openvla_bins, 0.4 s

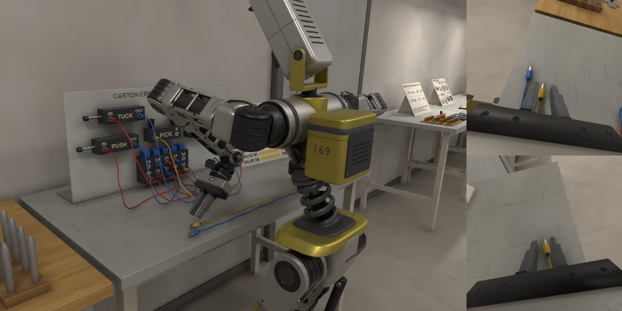R 358 55 1616, 43 55 71, 76 19 -61, 24. L -110 172 1158, -51 81 -30, -72 -20 66, 23. Base. Camera 526, 2 -96 -27

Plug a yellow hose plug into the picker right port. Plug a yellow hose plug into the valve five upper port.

126 151 134 128 122 126 55 127 151 135 128 131 129 54 128 128 128
